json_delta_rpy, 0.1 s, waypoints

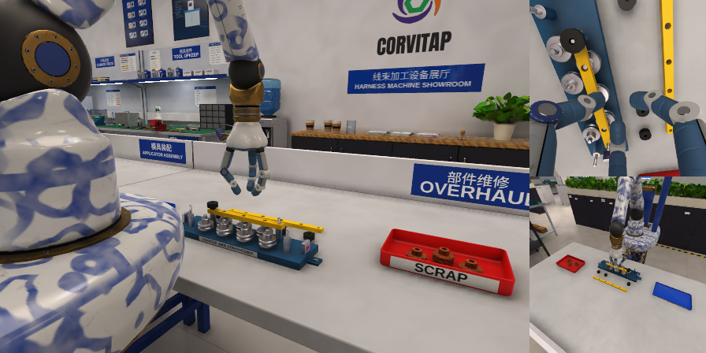R 476 26 928, 0 0 -100, 75 -66 0, 30, tips 0 -24 146, 20 11 147, -20 11 146. Base. Camera -94 -361 1111, 84 50 -22, 52 -86 0

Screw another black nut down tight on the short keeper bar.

{"arm": {"position": {"x": 17.1, "y": -33.4, "z": -5.1}, "rotation": {"roll": 0.0, "pitch": 0.0, "yaw": 39.5}, "thumb": {"thumb_x": 0.0, "thumb_y": -0.1, "thumb_z": 0.0}, "index": {"index_x": -0.1, "index_y": 0.1, "index_z": 0.1}, "middle": {"middle_x": 0.2, "middle_y": -0.1, "middle_z": 0.2}}, "base": {"forward": -0.1, "left": 0.1, "turn_left": 0.0}}
